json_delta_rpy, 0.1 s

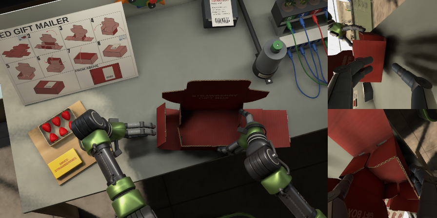R 482 -90 874, 41 24 -88, -73 66 -16, 126, tips 0 -75 143, 12 67 147, -12 70 147. L 561 179 858, -15 -88 -44, 11 43 -90, 41, tips 0 29 145, 12 -29 147, -12 -29 147. Base. Camera 231 211 2168, 29 -8 -95, -27 -96 0

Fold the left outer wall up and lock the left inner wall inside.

{"right": {"grip": 0.88}, "left": {"position": {"x": -2.6, "y": -9.4, "z": -0.2}, "rotation": {"roll": -1.3, "pitch": 0.1, "yaw": 0.1}}}
